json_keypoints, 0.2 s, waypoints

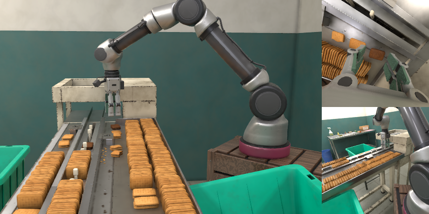R 443 -686 83, 0 0 -100, -54 -84 0, 61. Camera 1402 318 366, -78 -60 -19, -61 79 0
{"arm": {"points": [443.9, -685.9, 202.6, 465.3, -652.3, 82.4, 421.7, -720.3, 82.8]}}

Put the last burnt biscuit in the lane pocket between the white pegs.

{"arm": {"points": [436.4, -691.2, 178.0, 459.2, -656.2, 57.8, 412.8, -727.1, 58.2]}}
